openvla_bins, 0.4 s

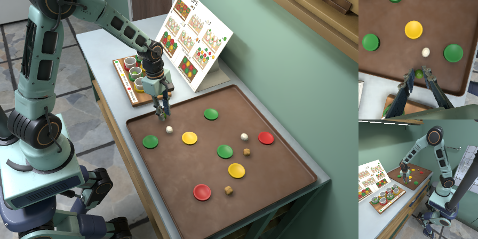R -59 -25 1167, 14 73 67, -58 61 -54, 26. Base. Camera 918, 4 -65 -76

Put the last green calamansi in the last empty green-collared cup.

128 87 102 129 117 115 45 128 128 128
